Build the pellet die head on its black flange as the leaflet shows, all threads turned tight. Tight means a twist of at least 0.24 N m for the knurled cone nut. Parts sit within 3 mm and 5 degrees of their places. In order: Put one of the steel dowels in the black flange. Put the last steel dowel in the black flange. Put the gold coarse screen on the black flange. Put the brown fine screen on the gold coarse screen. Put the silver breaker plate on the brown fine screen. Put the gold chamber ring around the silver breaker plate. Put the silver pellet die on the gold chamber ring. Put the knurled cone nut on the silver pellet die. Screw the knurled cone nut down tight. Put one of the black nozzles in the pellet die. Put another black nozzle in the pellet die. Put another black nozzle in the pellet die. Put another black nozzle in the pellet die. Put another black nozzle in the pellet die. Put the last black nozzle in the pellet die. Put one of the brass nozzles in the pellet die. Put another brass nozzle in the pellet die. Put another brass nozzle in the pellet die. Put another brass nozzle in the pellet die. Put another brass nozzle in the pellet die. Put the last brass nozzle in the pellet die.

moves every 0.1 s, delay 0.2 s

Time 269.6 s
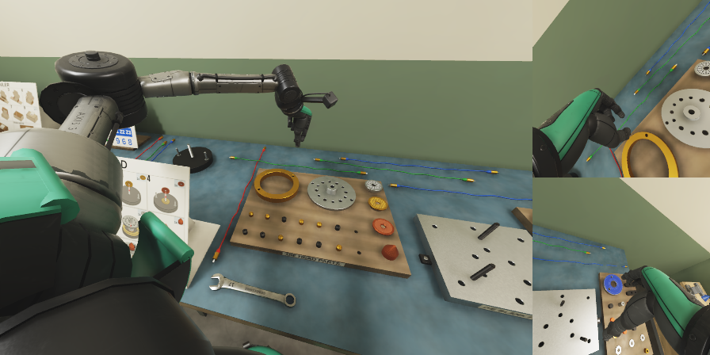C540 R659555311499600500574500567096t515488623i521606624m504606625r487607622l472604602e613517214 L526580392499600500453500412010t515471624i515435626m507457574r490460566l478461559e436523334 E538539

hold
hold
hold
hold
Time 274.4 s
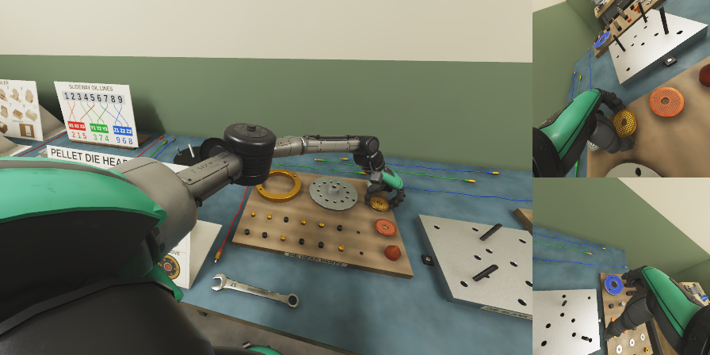C540 R660554311500600500574500567096t515488623i521606624m504606625r487607622l472604602e615517214 L588618359501600500401501513054t515489625i523420625m506420625r490460566l478461560e492551329 E538539

L499495500500499500500t500492499i500502499m500502499r500500498l501500498
L498489502500497500500t501486498i500505499m500504498r500500497
L493482508500489500500t501485498i499506499m500506498l501500497
L486479514500481500500t501485498i499509499m500508498r500500497
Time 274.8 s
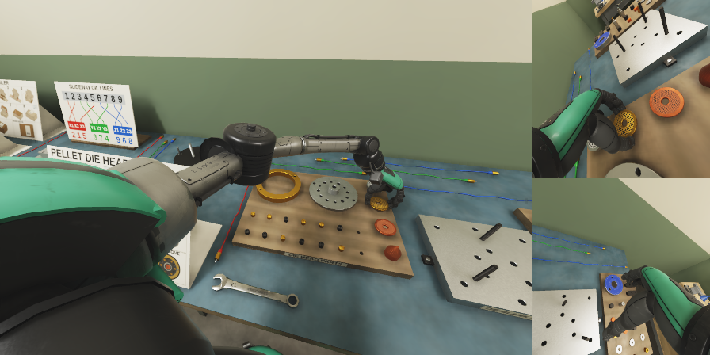C540 R660554311500600500574500567096t515488623i521606624m504606625r487607622l472604602e615517214 L588618359501600500401501513051t515488625i524422626m506422625r490460566l478461560e491550329 E538539

L478477521500471500500m500509499r500500497l501500497e470468516
L472479525500464500500r500500497e470461513
L466481530499459500500m500508499r500500497l500500498e472460509
L462483532499457500500t500485498r500500497l500500498
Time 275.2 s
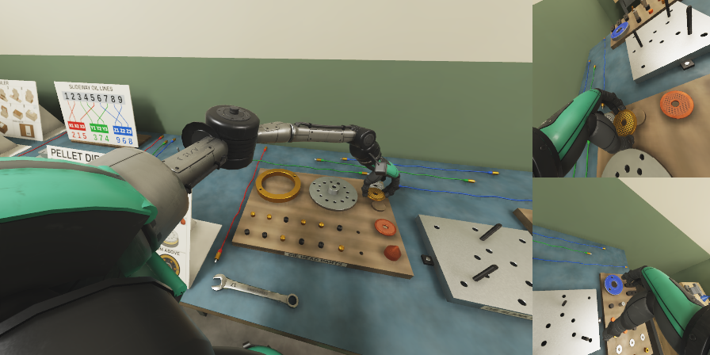C540 R660554311500600500574500567096t515488623i521606624m504606625r487607622l472604602e615517214 L583610364500600500401501489048t516486624i524423625m506422625r490460562l479461556e483542334 E538539

L457485535499455500500
L453485537500454500500r500499498l500499498
L447487539500456500500e480484502
L444488539500459501500e481488501
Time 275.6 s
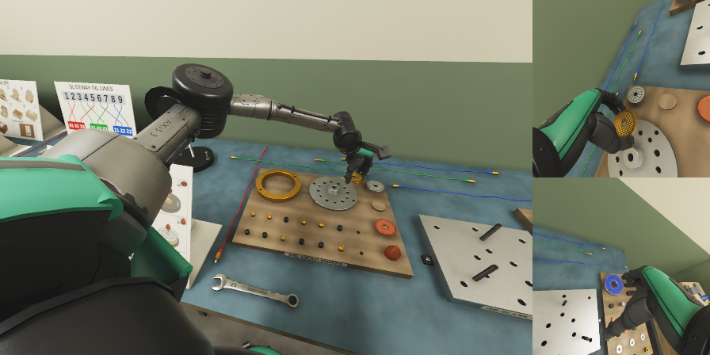C540 R660554311500600500574500567096t515488623i521606624m504606625r487607622l472604602e615517214 L570603375501600500419501441048t515486624i524423625m506423625r490460559l479461554e472528337 E538539

L442490538500463501500t501485498r499499499l500499499e479492500
L441490536500467501500e477498501
L439492535500471501500e475505502
L438493534500475501500r500499499l500499499
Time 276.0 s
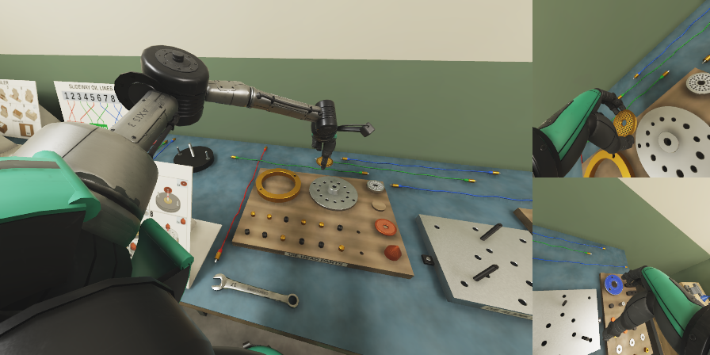C540 R659554311500600500574500567096t515488623i521606624m504606625r487607622l472604602e615517214 L546598392501600500471501404048t515486624i524423625m506423625r490459557l479460552e463523337 E538539

L438495532500478501500
L437495530500482501500
L436495528499485500500e472500495
L435496526500487500500
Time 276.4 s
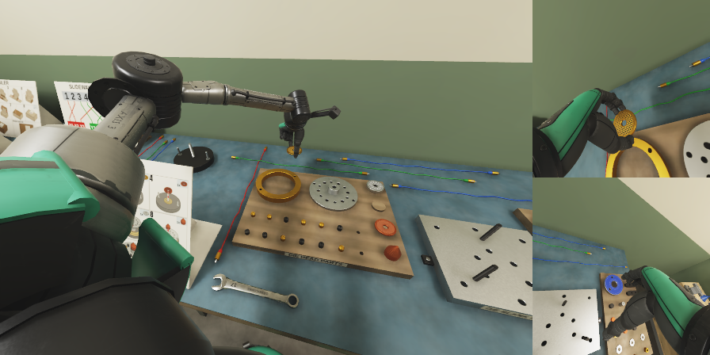C540 R660554311500600500574500567096t515488623i521606624m504606625r487607622l472604602e615517214 L521595406500600501507501400048t515486624i524423625m506423625r490458556l478458551e452525337 E538539

L436497524500490500500
L435498523500492501500
L434498522500493501500
L433499520500494500500
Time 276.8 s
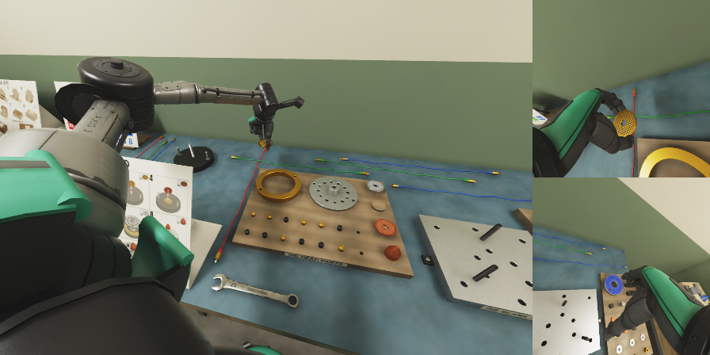C540 R660554311500600500574500567096t515488623i521606624m504606625r487607622l472604602e615517214 L498594415501600500524500403048t515486624i524423625m506423625r490458556l478458551e439526335 E538539

L433499517500496500500
L432500515500497500500
L432501514
L432502512500498501500
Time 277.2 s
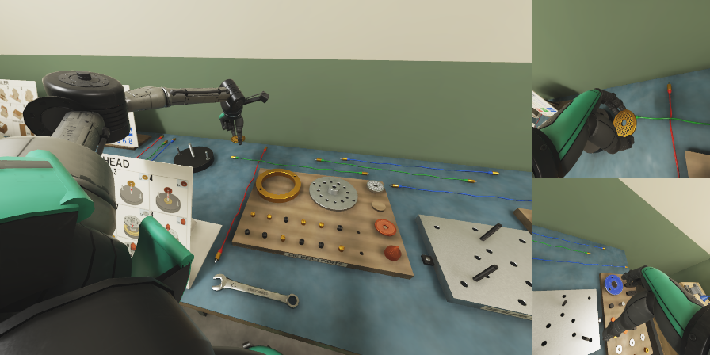C540 R660554311500600500574500567096t515488623i521606624m504606625r487607622l472604602e615517214 L467594424501600500534499406048t515486624i524423625m506423625r490458556l478458551e428529331 E538539

L433503509
L435504507
L443505505501499500500
L454506503
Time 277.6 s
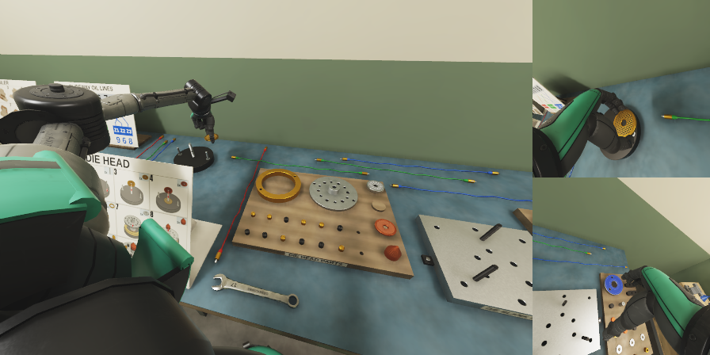C540 R660554311500600500574500567096t515488623i521606624m504606625r487607622l472604602e616517214 L443594429500600499536499407048t515486624i524423625m506423625r490458556l478458551e420532327 E538539

L468507501
L479507500
L490505500
hold
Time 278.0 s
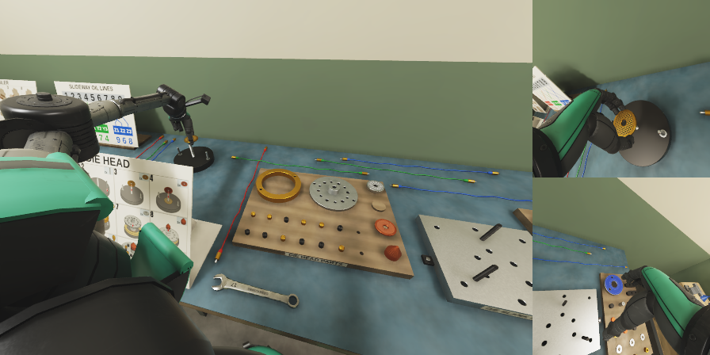C540 R660554311500600500574500567096t515488623i521606624m504606625r487607622l472604602e616517214 L420597430500600500537500407048t515486624i524423625m506423625r490458556l478458551e416535324 E538539

hold
hold
hold
L501499503499499501500
